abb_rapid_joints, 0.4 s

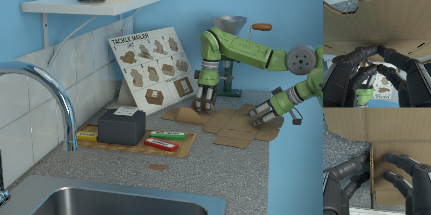R joints -5 18 49 38 135 127 48, 615 -145 17, 6 1 -100, -5 100 1, 24, tips 18 -20 147, 18 20 145, -18 18 146, -18 -20 147. L joints -59 -25 33 104 112 92 112, 420 -69 30, 79 -9 -60, 11 99 0, 0, tips 18 6 147, 18 -6 146, -18 -6 147, -18 7 147. Torso joints 740. Base. Camera 121 1423 532, 37 -88 -30, -92 -40 1
T_ROB_R: MoveAbsJ [-5.5,18.1,48.7,38.2,135.2,127.1,47.7], vmax, fine, tool0;
T_ROB_R: g_MoveTo 23.6;
T_ROB_R: Set_thumb [18.4,-20.1,146.8];
T_ROB_R: Set_index [18.4,19.5,144.9];
T_ROB_R: Set_middle [-18.4,18.0,146.1];
T_ROB_R: Set_ring [-18.4,-20.4,146.9];
T_ROB_L: MoveAbsJ [-59.5,-25.5,32.8,104.4,112.1,92.0,112.4], vmax, fine, tool0;
T_ROB_L: g_MoveTo 0.0;
T_ROB_L: Set_thumb [17.9,6.0,146.6];
T_ROB_L: Set_index [18.4,-5.8,146.0];
T_ROB_L: Set_middle [-18.4,-5.7,146.7];
T_ROB_L: Set_ring [-18.4,6.6,146.8];
Set_torso [739.6];
Set_base [0.0,0.0,0.0];

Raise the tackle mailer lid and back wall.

T_ROB_R: MoveAbsJ [-5.4,11.2,54.6,44.3,133.4,128.7,47.4], vmax, fine, tool0;
T_ROB_R: g_MoveTo 16.4;
T_ROB_R: Set_thumb [18.4,-15.1,146.8];
T_ROB_R: Set_index [18.4,16.4,146.4];
T_ROB_R: Set_middle [-18.4,14.6,146.4];
T_ROB_R: Set_ring [-18.4,-15.4,146.9];
T_ROB_L: MoveAbsJ [-59.2,-25.1,31.9,103.5,112.8,91.1,113.2], vmax, fine, tool0;
T_ROB_L: Set_thumb [18.6,-13.0,136.3];
T_ROB_L: Set_index [18.4,19.5,131.4];
T_ROB_L: Set_middle [-18.4,21.4,130.4];
T_ROB_L: Set_ring [-18.4,-19.5,131.4];
Set_torso [738.3];
Set_base [-0.1,0.1,0.0];
